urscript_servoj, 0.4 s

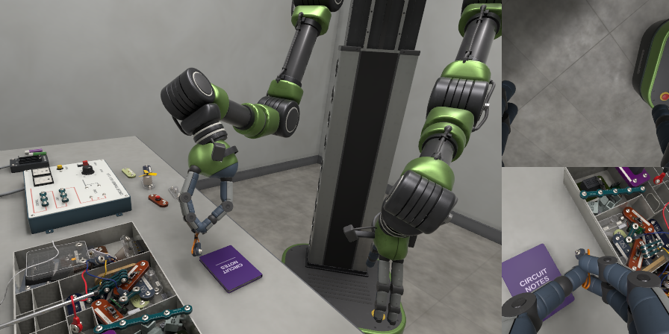R joints 25 21 90 40 -108 43, 646 -380 861, 59 -2 -81, 32 -91 26, 0, tips 0 -7 145, 12 3 146, -12 5 147. L joints -25 44 34 18 -114 27, 565 -43 726, 0 0 -100, -100 0 0, 126, tips 0 75 145, 12 -74 147, -12 -74 147. Torso joints 563. Camera 1095 -232 1158, -92 -14 -37, -17 98 6
servoj([0.4441, 0.3735, 1.5774, 0.7036, -1.8898, 0.7559]) # right
rq_move(255) # right
set_thumb([0.000, -0.007, 0.145]) # right
set_index([0.012, 0.003, 0.146]) # right
set_middle([-0.012, 0.005, 0.147]) # right
servoj([-0.4436, 0.7634, 0.5933, 0.3058, -1.9872, 0.4766]) # left
rq_move(0) # left
set_thumb([0.000, 0.075, 0.145]) # left
set_index([0.012, -0.074, 0.147]) # left
set_middle([-0.012, -0.074, 0.147]) # left
set_torso([0.563])

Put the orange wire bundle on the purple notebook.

servoj([0.4341, 0.1093, 1.7411, 0.6840, -1.6906, 0.3480]) # right
set_thumb([0.000, -0.003, 0.143]) # right
set_index([0.012, 0.000, 0.145]) # right
set_middle([-0.012, 0.000, 0.145]) # right
servoj([-0.4439, 0.7660, 0.5878, 0.3053, -1.9844, 0.4759]) # left
